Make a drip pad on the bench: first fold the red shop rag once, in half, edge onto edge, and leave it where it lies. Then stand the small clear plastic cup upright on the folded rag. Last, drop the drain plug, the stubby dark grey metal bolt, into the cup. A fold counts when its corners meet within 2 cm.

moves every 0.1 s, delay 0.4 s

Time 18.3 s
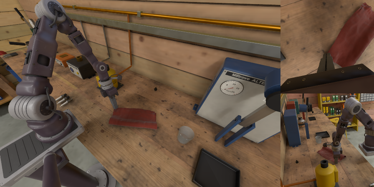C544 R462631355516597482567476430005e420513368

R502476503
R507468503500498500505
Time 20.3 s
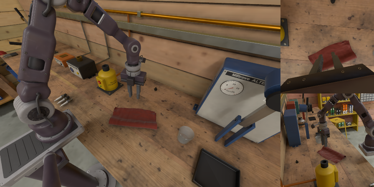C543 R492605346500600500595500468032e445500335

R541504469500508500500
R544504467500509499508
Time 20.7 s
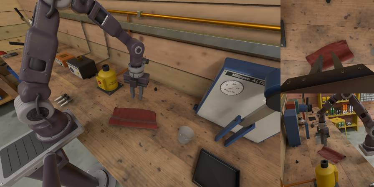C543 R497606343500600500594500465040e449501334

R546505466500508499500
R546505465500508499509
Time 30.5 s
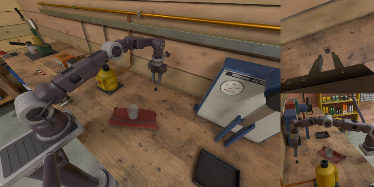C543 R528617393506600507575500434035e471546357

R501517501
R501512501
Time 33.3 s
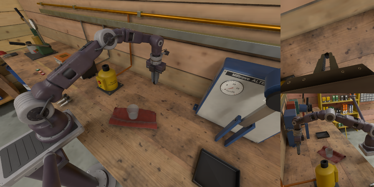C543 R524610386507599508575500434015e466535356

R467500452
R468500453497500502500
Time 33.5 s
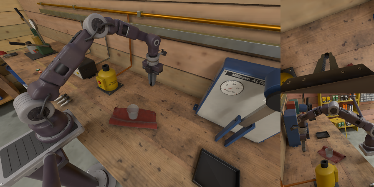C543 R517608377505600506575500434015e460524353

R468500453497500502500
R470500457497500502500
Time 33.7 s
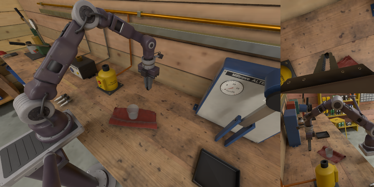C543 R511608367504600505575500433015e455516349

R474500461497500502500
R481500471
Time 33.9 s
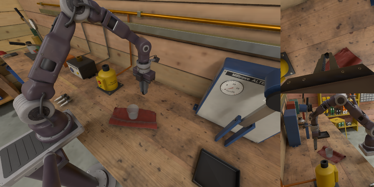C543 R504608357503600504575500433015e452509345

R488500482
R495501491
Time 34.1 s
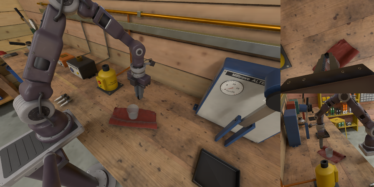C543 R497608347502600503575500433015e448504340

hold
R500500500
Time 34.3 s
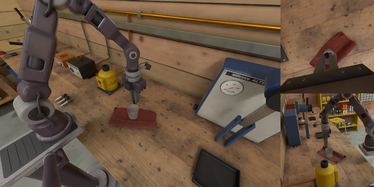C543 R492608340501600501574500433015e445501336

hold
R500501500
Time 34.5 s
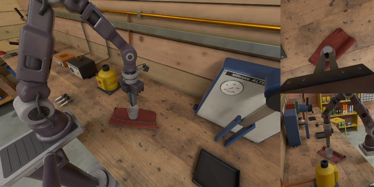C543 R490608337501600500575500433015e444499334

R500505500
R500511500
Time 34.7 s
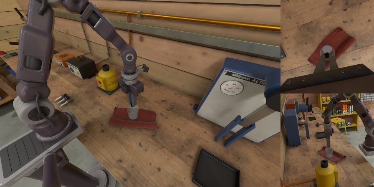C543 R490608336501600500575500433015e444499334

R499519499
R499525499
R499527499
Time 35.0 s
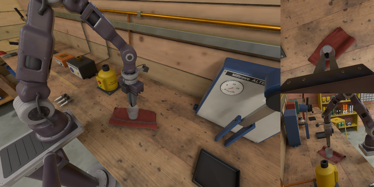C543 R490608336501600500575500433015e444499334

R499527499
R499522499
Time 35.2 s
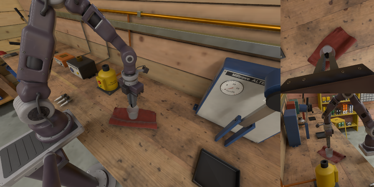C543 R490610336501600500575500434015e445500335

R499515500500500500510
R499507500500500500507
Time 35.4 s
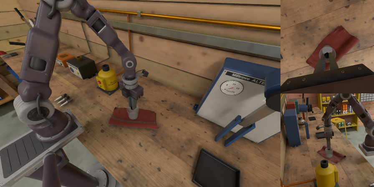C543 R489616336501600500575500434015e448502337

R500502500500500500500
hold
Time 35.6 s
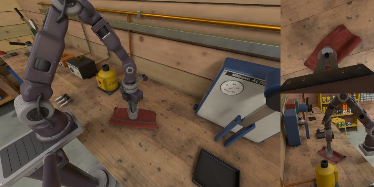C543 R489622336501600500575500434015e452505339

hold
hold
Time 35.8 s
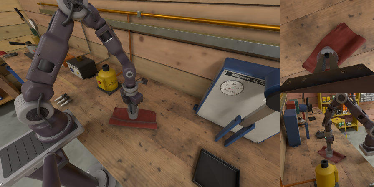C543 R489625336500600500575500434015e454507339

hold
hold
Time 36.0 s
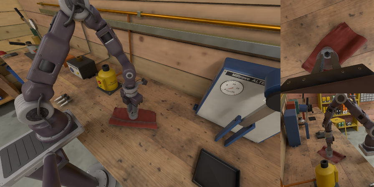C543 R489626336501600500575500434025e454508340

R500495500
R500488500
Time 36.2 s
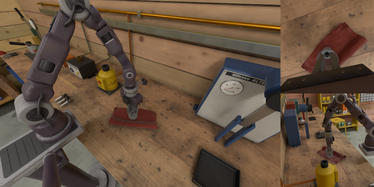C543 R489626336500600500575500434022e455508340

R501478500e485489496
R501468500500500500512e480485493
R500460500e476481488
R500455500500500500532e475480484
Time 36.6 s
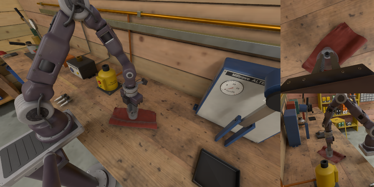C543 R489625336500600500575500434022e454507339

R500457500e477483484
R500462500500500501513
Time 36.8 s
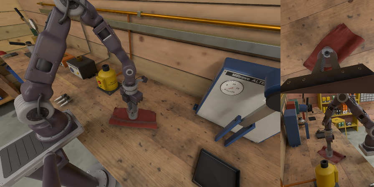C544 R490619341501600500576500435022e452503343

R500473500
R500484500
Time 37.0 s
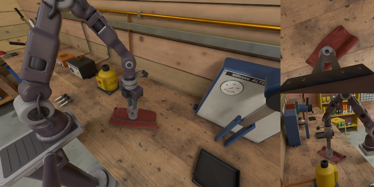C543 R489612336501600500575500433026e446501336

R500493499
hold
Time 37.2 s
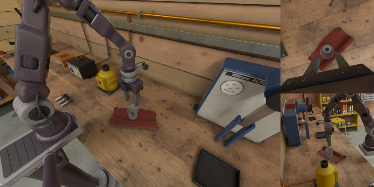C543 R489603336501600500575499434054e441497333

hold
hold
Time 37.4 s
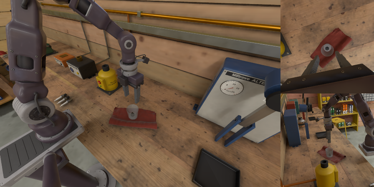C543 R489597336500600500575500434061e438495330

hold
hold
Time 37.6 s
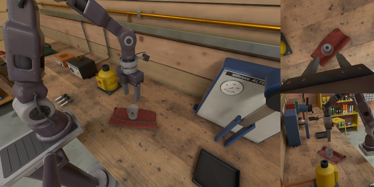C543 R489595336500600500575500434061e437494329

hold
hold
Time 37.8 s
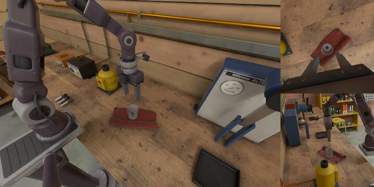C543 R489595336500600500575500434061e438494329

hold
hold
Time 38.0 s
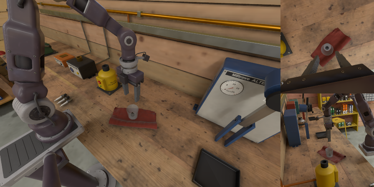C543 R489595336500600500575500434061e438494329

hold
hold
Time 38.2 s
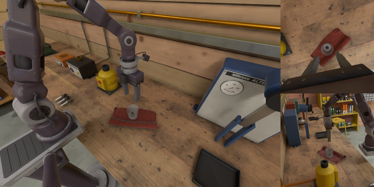C543 R489595336500600500575500434061e438494329

hold
hold
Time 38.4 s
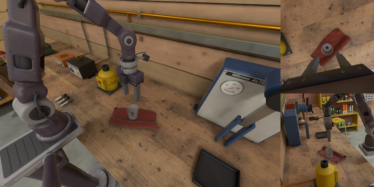C543 R489595336500600500575500434061e438494329

done
